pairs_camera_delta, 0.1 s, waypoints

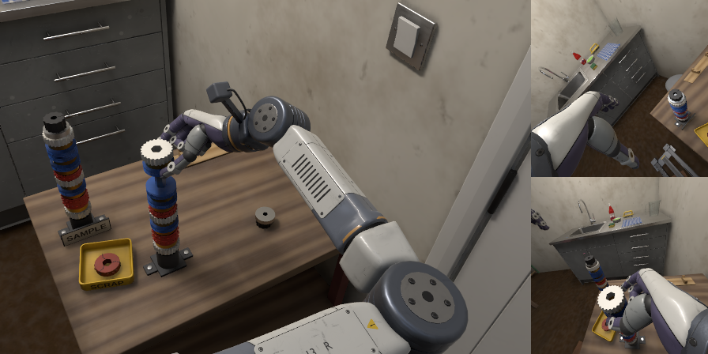R -170 -31 819, -75 62 23, -34 -66 67, 30, tips 15 15 124, 15 74 126, 7 45 63, -10 43 56, -22 42 51. L -485 -141 699, -7 73 68, 25 68 -69, 96, tips 15 12 123, 21 -106 124, 4 -106 125, -13 -107 122, -28 -104 102. Base. Camera 828, 7 -73 -68

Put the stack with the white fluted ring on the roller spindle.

R: position x=-1 y=+8 z=+7 grip=-15 thumb thumb_x=+2 thumb_y=+18 thumb_z=-3 index index_x=+2 index_y=-18 index_z=-3 middle middle_x=+0 middle_y=-1 middle_z=+1 ring ring_x=+0 ring_y=-1 ring_z=+0 little little_x=+0 little_y=+0 little_z=+0 | L: position x=+0 y=+0 z=+0 | base forward=+0 left=+0 turn_left=+0.0
